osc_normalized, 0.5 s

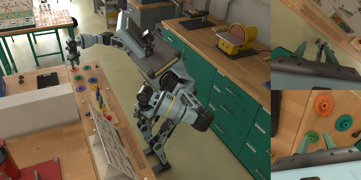R 503 -567 91, 1 1 -100, -83 -56 -1, 48. L 345 383 195, 0 0 -100, 31 -95 0, 60. Base. Camera 776 1168 1131, -34 -71 -62, -90 44 -1

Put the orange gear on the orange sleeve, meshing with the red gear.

[0.035, -0.481, -0.199, 0.002, -0.004, -0.226, 0.13, 0.000, 0.000, 0.000, 0.000, 0.000, 0.000, -0.08, 0.000, 0.000, 0.000]
